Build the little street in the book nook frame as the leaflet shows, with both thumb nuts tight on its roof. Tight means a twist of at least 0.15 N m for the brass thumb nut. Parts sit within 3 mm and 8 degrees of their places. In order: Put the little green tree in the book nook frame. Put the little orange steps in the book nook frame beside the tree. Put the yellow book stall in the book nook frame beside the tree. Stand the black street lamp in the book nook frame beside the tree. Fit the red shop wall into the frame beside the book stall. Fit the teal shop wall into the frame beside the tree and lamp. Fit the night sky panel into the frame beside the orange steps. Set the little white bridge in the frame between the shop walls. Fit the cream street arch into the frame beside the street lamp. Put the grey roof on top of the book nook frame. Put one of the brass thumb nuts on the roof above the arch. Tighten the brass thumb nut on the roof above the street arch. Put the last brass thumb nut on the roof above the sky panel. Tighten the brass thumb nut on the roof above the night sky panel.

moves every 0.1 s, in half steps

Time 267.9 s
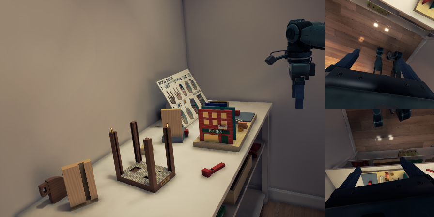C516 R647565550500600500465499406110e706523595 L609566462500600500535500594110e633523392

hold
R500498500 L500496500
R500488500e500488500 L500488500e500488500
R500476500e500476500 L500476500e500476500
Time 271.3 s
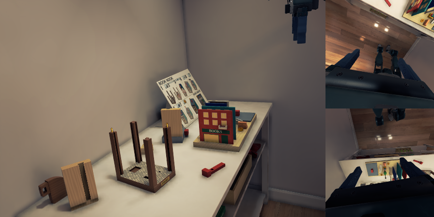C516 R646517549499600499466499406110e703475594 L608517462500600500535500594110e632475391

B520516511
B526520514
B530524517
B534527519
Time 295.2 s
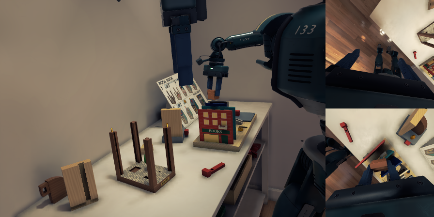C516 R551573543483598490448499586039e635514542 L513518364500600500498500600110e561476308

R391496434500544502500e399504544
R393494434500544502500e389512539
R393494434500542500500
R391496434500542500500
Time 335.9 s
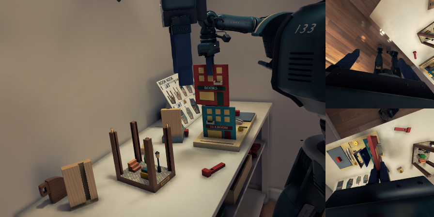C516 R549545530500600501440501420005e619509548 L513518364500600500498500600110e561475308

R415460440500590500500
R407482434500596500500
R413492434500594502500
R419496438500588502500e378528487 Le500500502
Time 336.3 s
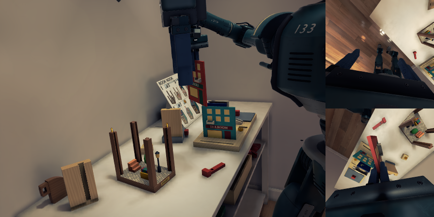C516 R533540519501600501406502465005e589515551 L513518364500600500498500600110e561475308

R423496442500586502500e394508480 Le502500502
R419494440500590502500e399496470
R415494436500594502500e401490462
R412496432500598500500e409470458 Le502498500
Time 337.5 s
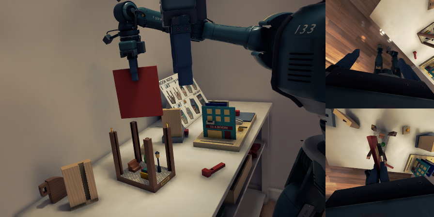C516 R476536477501600500524500597005e535500518 L513518364500600500498500600110e561475308

R431502448500576502500
R457516469500548502500
R480528488500522502500
R494524498
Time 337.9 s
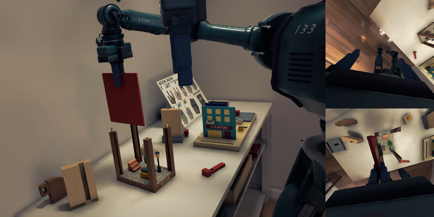C516 R466539469501600500558500581005e529500506 L512518364500600500498500600110e561475308

R498514500498504500500
hold
R500502500500500500500
hold
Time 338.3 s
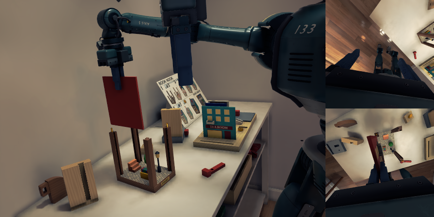C516 R466541469500600500559500580005e529501507 L513518364500600500498500600110e561475308

hold
hold
R502512500
R504526500500500502500
R502532500
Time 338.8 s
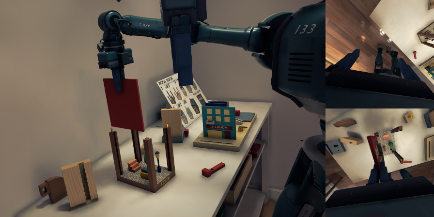C516 R466543469500600500559500581005e529503508 L513518364500600500498500600110e561475308

R502526500
R500516500
R500508500
hold
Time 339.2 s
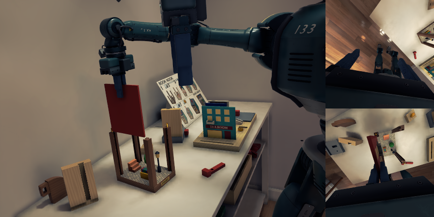C516 R466547469499600500559501580005e529505509 L513518364500600500498500600110e561475308

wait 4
R500500500
R500502500
R500508500
R502514500
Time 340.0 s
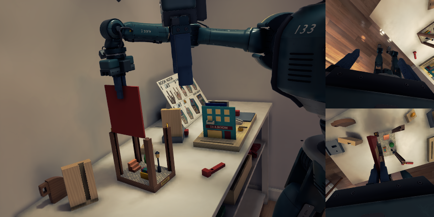C516 R466548469500600500559500581005e529505509 L513518364500600500498500600110e561475308

R502516500
R500514500
hold
R500502500
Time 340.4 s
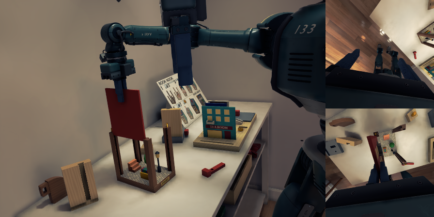C516 R467551469500600500559500580005e529506510 L513518364500600500498500600110e561475308

hold
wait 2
R500530500
R500560500
R500580500500498500500
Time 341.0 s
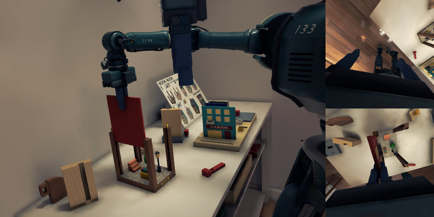C516 R467559469500600500559500580005e529509510 L513518364500600500498500600110e561475308

R500582500
R500586500
R500586500
R500584500
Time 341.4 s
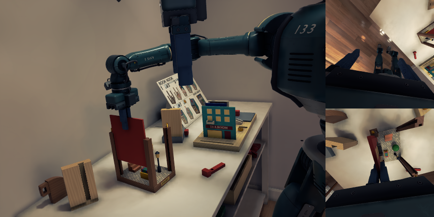C516 R467578469500600500559500581005e529517511 L513518364500600500498500600110e561475308

R500580500
R500566500
R500550500
R500534500
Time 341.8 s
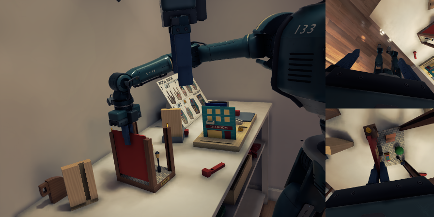C516 R466591469499600500559500581005e529524510 L513518364500600500498500600110e561475308

R500524500
R500512500
hold
hold
R500506500500500500523
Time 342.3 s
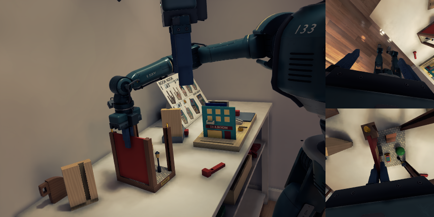C516 R466593469500600500559500581005e529525509 L513518364500600500498500600110e561475308

hold
hold
hold
hold
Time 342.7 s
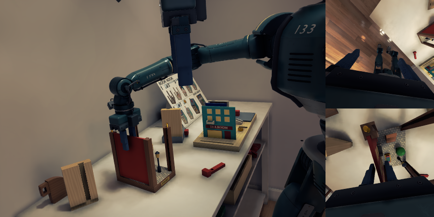C516 R466594469500600500559500581028e529526509 L512518364500600500498500600110e561475308

hold
R500496500
R500484500
R500466500e500476504
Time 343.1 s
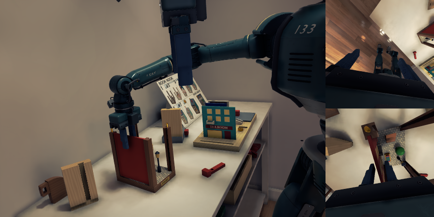C516 R466591469499600500559500581028e529525510 L513518364500600500498500600110e561475308

R500442500
R504422504
R524416519
R549424541500498500500
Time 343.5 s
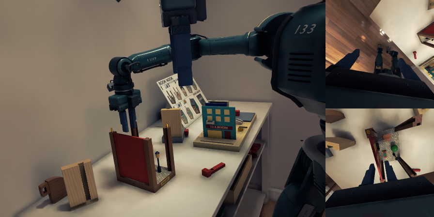C516 R470575472499600500559501581028e530517513 L512518364500600500498500600110e561475308

R575458562500496498500
R590492576500496498500
R598512580500496498500
R600516582500496498500
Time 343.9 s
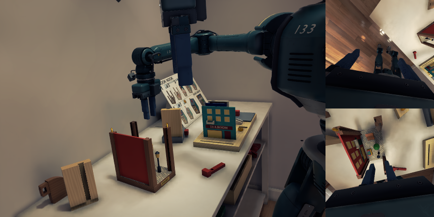C516 R489573487499600500556500583028e545515532 L513518364500600500498500600110e561475308

R600516582500494498500
R600516582
R600516580500496498500
R600516580500494498500
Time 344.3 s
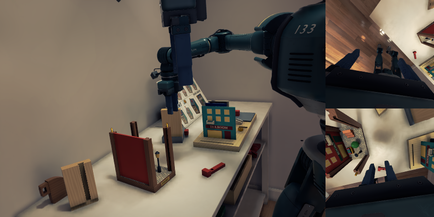C516 R510576504499600500553500585028e568517546 L513518364500600500498500600110e561475308

R598514580500494498500
R598514580500496498500
R598514580500496498500
R598514582500496498500e632502503
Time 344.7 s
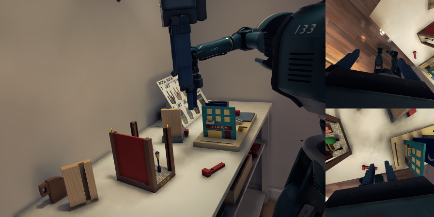C516 R531579521500600500550500586028e596518552 L513518364500600500498500600110e561475308

R598514582500496498500e630506491 Le500504500
R596512580500496498500e627506479
R586512572500496500500e611502473
R577512562500496500500
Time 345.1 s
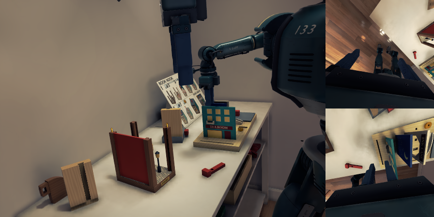C516 R551582537500600500548500588028e622519548 L513518364500600500498500600110e561475308

R557508547
R535504531502498498500
R520502516
R510502508
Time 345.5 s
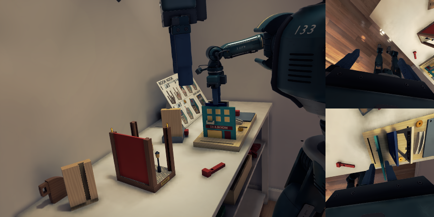C516 R558582543501600501547499589028e632518544 L513518364500600500498500600110e561475308

R504500504500500500500
hold
R500500500
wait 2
R502518502500500502500
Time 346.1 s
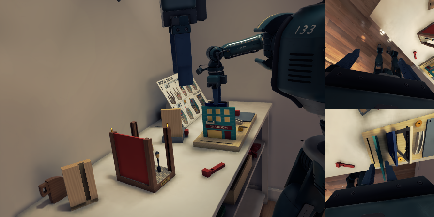C516 R558582544501600501547499588028e632518544 L513518364500600500498500600110e561475308

R502536504500502504500
R502552502e498506500 Le500500500
R500556500e492508502
R500548500
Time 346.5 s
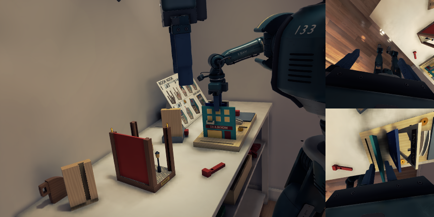C516 R559592544499600501547500588028e632518544 L513518364500600500498500600110e561475308

R500532500
R500518500
R500510500
hold
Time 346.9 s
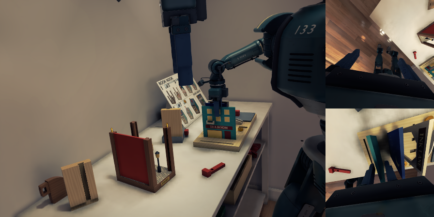C516 R559597544499600501547500588028e630518545 L513518364500600500498500600110e561475308

R500502500
hold
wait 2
R500500500500500500472
hold
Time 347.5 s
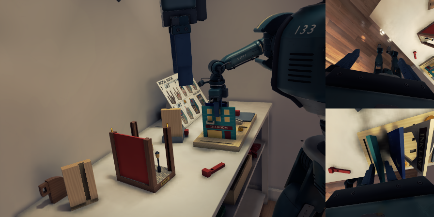C516 R559598544499600501547500588024e630518545 L513518364500600500498500600110e561475308

hold
hold
hold
hold
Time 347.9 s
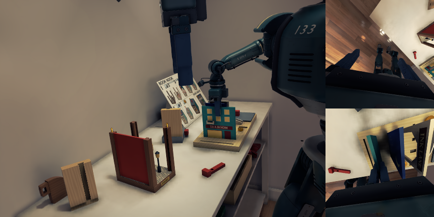C516 R559598544499600501547500588006e630518545 L513518364500600500498500600110e561475308

R500490500
R500472500
R498454500
R496442498e510500496
